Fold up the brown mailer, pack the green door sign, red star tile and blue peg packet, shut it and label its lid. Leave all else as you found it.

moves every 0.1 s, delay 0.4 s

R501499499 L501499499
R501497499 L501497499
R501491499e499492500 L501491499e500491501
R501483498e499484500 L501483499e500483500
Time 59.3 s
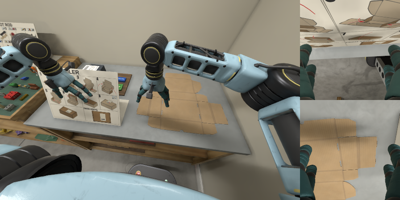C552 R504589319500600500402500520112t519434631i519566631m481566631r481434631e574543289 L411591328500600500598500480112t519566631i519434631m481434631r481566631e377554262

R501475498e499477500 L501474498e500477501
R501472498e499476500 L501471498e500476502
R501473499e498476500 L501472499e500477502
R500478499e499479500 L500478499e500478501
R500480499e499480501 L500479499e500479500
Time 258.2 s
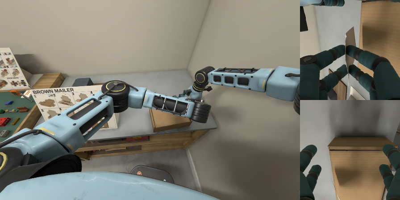C552 R564629345499600506517506402099t519442631i519558631m481558631r481442631e593539280 L538618336487570571512572432000t518500630i519488630m481492630r481504630e470569306

L497499500
hold
hold
hold
L499507498500503502500
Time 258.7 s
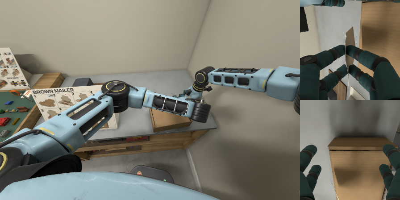C552 R564629345499600506517506402099t519442631i519558631m481558631r481442631e593539279 L538617336488570571512572431000t518500630i519488630m481492630r481504630e470569306

L499516497500507505500
L499522495499508506500
L499523493499507505500
L500520489499505503500
L501519485
L502517483
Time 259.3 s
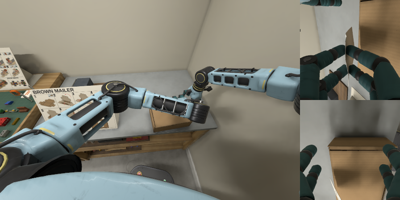C552 R564629345499600506517506402099t519442631i519558631m481558631r481442631e593539280 L538620336488569571508572431000t518500630i519488630m481492630r481504630e470570306

R497500500 L501518483
R485503504e492511506 L501519485t501496498i500507497m500512495e507508493
R472506508e487520510 L501520487
R462508511e479526515 L501521489
R459509512e473521515 L500520490
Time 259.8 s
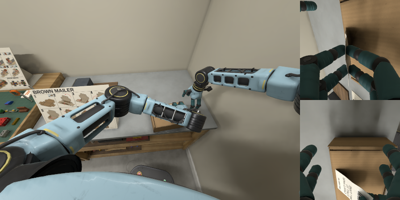C552 R564629345499600506517506402099t519442631i519558631m481558631r481442631e593539279 L539629331490569571499572430000t518500630i519488630m481492630r481504630e471574304

R459510510500500500500 L499514493
R460512507
R461516502
R464518497
R476517496
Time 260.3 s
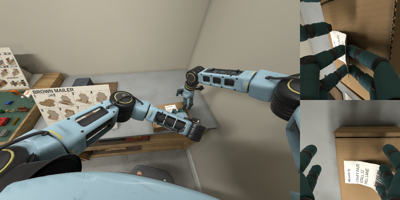C552 R552631349499600505517505402099t519442631i519558631m481558631r481442631e587546284 L540638326490569571499572430000t519500630i519488629m481492630r481504630e473578301

R488515497
R497513500
R499512502 L500500499
hold
hold
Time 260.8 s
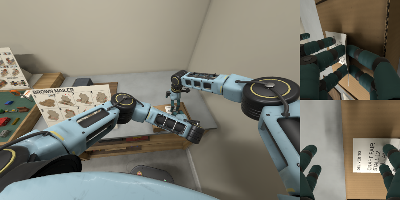C552 R537638350499600505517505402099t519442631i519558631m481558631r481442631e575552288 L540640325490569571499572430000t519500630i519488629m481492630r481504630e474579300

Ri500496501m500496501
R499504499i500495501
Rm500495501
Ri500494502m500494501 Lt500501500i500498500m500498500r500499500
Ri500493502 Lt500501500r500499500
